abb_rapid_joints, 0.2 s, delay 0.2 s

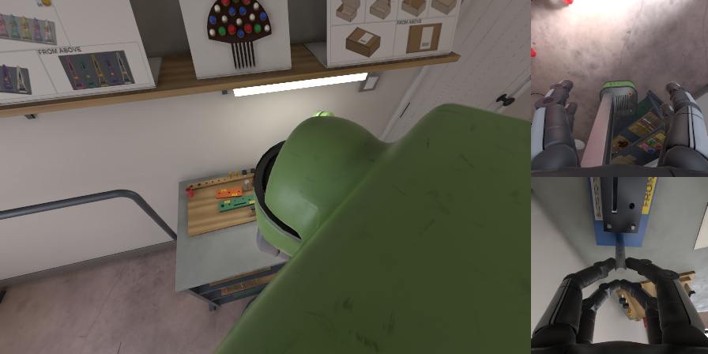R joints 78 41 15 36 156 118 -55, 263 -725 943, 26 14 -96, -47 88 1, 10, tips 18 -11 146, 18 15 146, -18 6 146, -18 -4 146. L joints 95 -29 91 53 65 -154 145, 47 569 1060, 0 0 -100, 100 -9 0, 126, tips 18 74 147, 18 -74 147, -18 -74 147, -18 74 147. Torso joints 822. Base. Head -60 52. Camera 69 -67 1662, 31 -54 -78, -87 -50 0
T_ROB_R: MoveAbsJ [78.1,40.5,14.8,35.9,156.5,118.1,-54.7], vmax, fine, tool0;
T_ROB_R: g_MoveTo 9.9;
T_ROB_R: Set_thumb [18.3,-10.9,146.3];
T_ROB_R: Set_index [18.4,15.0,145.9];
T_ROB_R: Set_middle [-18.4,5.9,146.0];
T_ROB_R: Set_ring [-18.4,-4.4,145.9];
T_ROB_L: MoveAbsJ [95.0,-29.1,91.4,52.6,65.1,-154.1,145.0], vmax, fine, tool0;
T_ROB_L: g_MoveTo 126.1;
T_ROB_L: Set_thumb [18.4,74.0,146.6];
T_ROB_L: Set_index [18.4,-74.1,146.5];
T_ROB_L: Set_middle [-18.4,-74.1,146.5];
T_ROB_L: Set_ring [-18.4,74.1,146.5];
Set_torso [821.8];
Set_base [0.0,0.0,0.0];
Set_head [-60.1,51.6];

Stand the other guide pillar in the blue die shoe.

T_ROB_R: MoveAbsJ [78.0,40.7,13.8,35.7,157.3,116.5,-54.0], vmax, fine, tool0;
T_ROB_R: g_MoveTo 0.0;
T_ROB_R: Set_thumb [18.3,4.6,139.3];
T_ROB_R: Set_index [18.4,-8.0,134.9];
T_ROB_R: Set_middle [-18.4,-15.3,134.4];
T_ROB_R: Set_ring [-18.4,17.4,133.6];
Set_base [0.2,0.1,0.0];
Set_head [-60.2,51.6];
